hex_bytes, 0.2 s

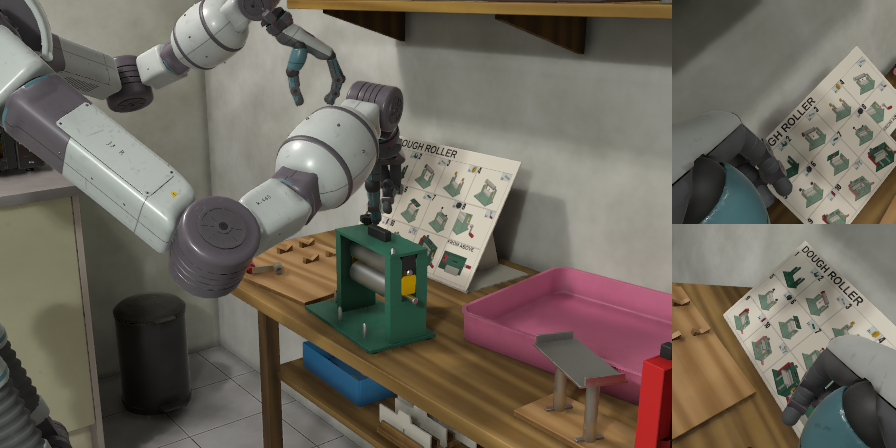R 86 428 1565, 0 100 1, 36 -1 93, 33, tips 21 20 153, 22 92 155, 9 54 92. L -52 246 1887, 0 100 0, -97 0 -26, 52, tips 21 -22 153, 30 -94 155, 5 -94 154. Camera 1433, 0 28 96, 100 1 0

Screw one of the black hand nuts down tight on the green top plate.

8157C87FD800800800B778008008008008008008008008008008008008008008008FF800800800800800800800800800
